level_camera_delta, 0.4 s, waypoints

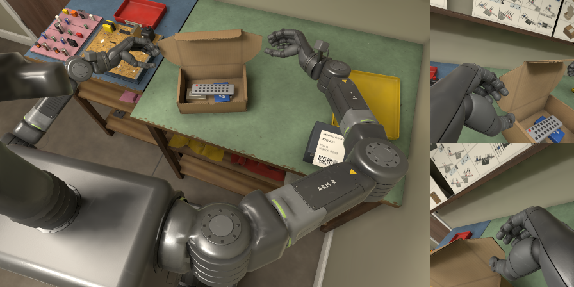R 119 660 639, -90 30 32, 31 -9 95, 30, tips 15 24 124, 21 70 126, 4 69 126, -12 70 122, -28 72 109. L -246 684 632, 85 53 -6, -25 29 -92, 30, tips 15 -24 124, 21 -70 126, 4 -70 125, -12 -70 122, -28 -72 110. Base. Camera 1621, -7 90 43, 100 7 0

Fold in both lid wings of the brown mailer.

R507501523490494513501t500500500r500499500l500499501 L487481524471459467499t500500500i500500501m500500500l500500500 B500500500
